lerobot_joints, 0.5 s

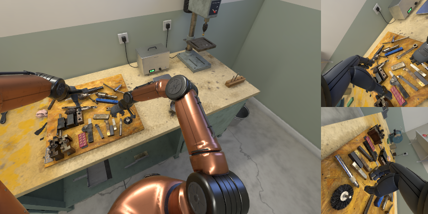R joints 14 70 28 77 -32 17 -65, 607 -6 93, 27 -4 -96, 23 97 2, 27, tips 13 19 105, 18 59 105, 3 59 105, -10 60 102. L joints -21 32 -17 97 -38 21 34, 583 135 313, 0 0 -100, -100 0 0, 81, tips 13 10 103, 18 -89 104, 3 -89 105, -11 -90 102. Torso joints 253. Camera 50 -33 776, 57 -27 -77, -43 -90 0
{"right_j1.pos": 13.9, "right_j2.pos": 70.5, "right_j3.pos": 28.4, "right_j4.pos": 77.3, "right_j5.pos": -31.6, "right_j6.pos": 16.9, "right_j7.pos": -64.9, "right_grip.pos": 34, "right_thumb_x.pos": 12.6, "right_thumb_y.pos": 19.3, "right_thumb_z.pos": 104.7, "right_index_x.pos": 17.7, "right_index_y.pos": 59.5, "right_index_z.pos": 105.4, "right_middle_x.pos": 3.4, "right_middle_y.pos": 59.3, "right_middle_z.pos": 105.4, "right_ring_x.pos": -10.5, "right_ring_y.pos": 59.9, "right_ring_z.pos": 102.4, "left_j1.pos": -21.0, "left_j2.pos": 31.6, "left_j3.pos": -17.1, "left_j4.pos": 97.2, "left_j5.pos": -38.0, "left_j6.pos": 20.9, "left_j7.pos": 34.5, "left_grip.pos": 100, "left_thumb_x.pos": 12.6, "left_thumb_y.pos": 10.3, "left_thumb_z.pos": 103.3, "left_index_x.pos": 17.8, "left_index_y.pos": -89.0, "left_index_z.pos": 104.3, "left_middle_x.pos": 3.4, "left_middle_y.pos": -89.5, "left_middle_z.pos": 105.3, "left_ring_x.pos": -10.6, "left_ring_y.pos": -90.1, "left_ring_z.pos": 102.1, "t1.pos": 253.0}

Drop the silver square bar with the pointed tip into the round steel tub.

{"right_j1.pos": 10.3, "right_j2.pos": 83.4, "right_j3.pos": 35.2, "right_j4.pos": 58.8, "right_j5.pos": -34.0, "right_j6.pos": 28.6, "right_j7.pos": -77.4, "right_grip.pos": 35, "right_thumb_x.pos": 12.7, "right_thumb_y.pos": 19.0, "right_thumb_z.pos": 104.7, "right_index_x.pos": 17.6, "right_index_y.pos": 59.4, "right_index_z.pos": 105.7, "right_middle_x.pos": 3.4, "right_middle_y.pos": 59.2, "right_middle_z.pos": 105.4, "right_ring_x.pos": -10.5, "right_ring_y.pos": 59.8, "right_ring_z.pos": 102.4, "left_j1.pos": -21.0, "left_j2.pos": 31.6, "left_j3.pos": -17.1, "left_j4.pos": 97.2, "left_j5.pos": -38.0, "left_j6.pos": 20.9, "left_j7.pos": 34.4, "left_grip.pos": 100, "left_thumb_x.pos": 12.6, "left_thumb_y.pos": 10.3, "left_thumb_z.pos": 103.3, "left_index_x.pos": 17.8, "left_index_y.pos": -89.0, "left_index_z.pos": 104.3, "left_middle_x.pos": 3.4, "left_middle_y.pos": -89.5, "left_middle_z.pos": 105.3, "left_ring_x.pos": -10.6, "left_ring_y.pos": -90.1, "left_ring_z.pos": 102.1, "t1.pos": 253.0}
